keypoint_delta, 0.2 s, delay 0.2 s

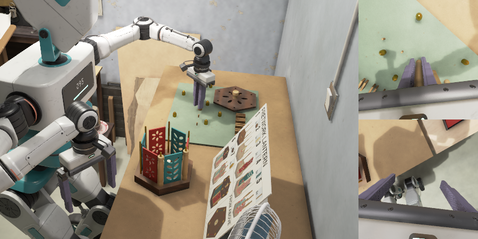R -211 800 795, 0 100 0, -71 0 -70, 128. L 118 907 1452, 0 100 0, -60 0 80, 19. Base. Camera 948, 2 56 83, 100 -4 0

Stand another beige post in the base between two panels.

L500473498511500485490500514 B500500500
